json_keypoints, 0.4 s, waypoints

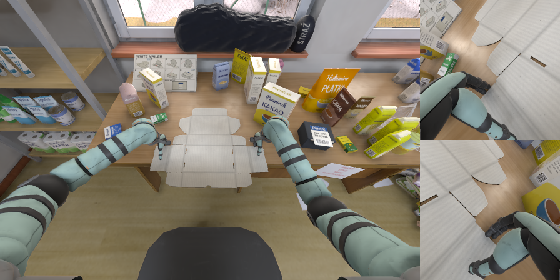R 526 -221 781, -28 0 -96, 96 0 -28, 51, tips 13 5 105, 18 65 105, 4 73 105. L 513 219 784, -26 0 -97, -97 0 26, 81, tips 13 9 104, 18 -88 105, 3 -86 105. Base. Head 0 48. Camera 118 1 1396, 60 0 -80, 0 -100 0
{"right": {"points": [560.2, -221.4, 896.3, 492.2, -221.2, 791.2, 560.4, -221.4, 771.2], "thumb": [13.0, 5.2, 104.8], "index": [17.7, 64.6, 104.6], "middle": [3.6, 73.1, 105.0]}, "left": {"points": [544.3, 219.4, 899.5, 464.4, 219.2, 796.8, 561.5, 219.4, 770.5], "thumb": [12.6, 9.0, 103.7], "index": [17.5, -87.8, 104.7], "middle": [3.1, -85.8, 104.9]}, "base": [0.0, 0.0, 0.000], "head": [0.002, 0.839]}

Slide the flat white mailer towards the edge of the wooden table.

{"right": {"points": [558.9, -222.5, 894.0, 486.6, -221.7, 790.2, 563.1, -222.6, 767.6], "thumb": [13.1, 4.7, 104.9], "index": [17.7, 81.5, 104.2], "middle": [3.6, 73.2, 105.2]}, "left": {"points": [542.9, 219.4, 896.9, 462.0, 219.2, 795.1, 558.7, 219.2, 767.8], "thumb": [12.8, 9.4, 103.3], "index": [17.5, -88.2, 104.9], "middle": [4.1, -86.8, 105.9]}, "base": [-0.2, 0.0, 0.000]}
